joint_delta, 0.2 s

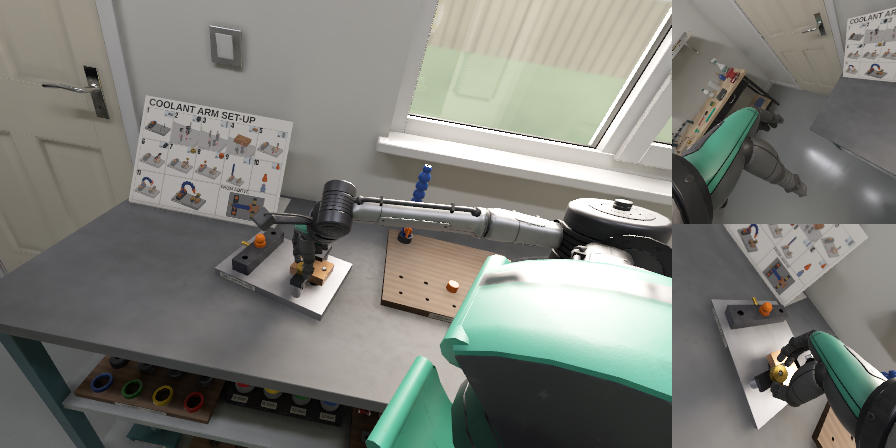R joints 106 101 -106 128 47 -70 73, 424 -446 83, -1 -1 -100, 79 -61 0, 33, tips 15 22 124, 24 71 125, 6 71 125, -10 39 64, -21 39 59. L joints 121 -4 -48 55 50 -112 45, 555 -38 489, 0 0 -100, -100 0 0, 96, tips 15 12 123, 21 -106 124, 4 -106 125, -13 -107 122, -28 -104 102. Torso joints 200. Base. Head -53 26. Camera 135 -74 488, 45 -72 -53, -79 -60 14

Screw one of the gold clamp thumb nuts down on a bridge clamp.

R474559529466640679157499t500500500i500500500m500500500r500501501l500500500 L499500500499499501499500 B500500500
